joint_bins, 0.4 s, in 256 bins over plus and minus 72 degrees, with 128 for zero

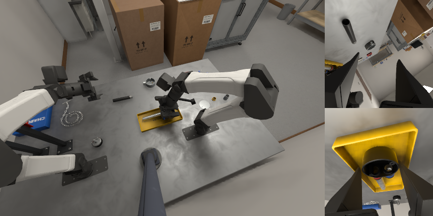R joints 37 -23 143 45 73 -50, 204 -170 30, 1 38 -92, -100 1 -1, 75. L joints 10 -11 129 17 50 -83, 416 158 135, 42 -73 -54, 76 -4 65, 75. Camera -96 -22 630, 48 -17 -86, -33 -94 0

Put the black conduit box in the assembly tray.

123 123 108 154 126 123 255 128 128 128 128 128 128 255
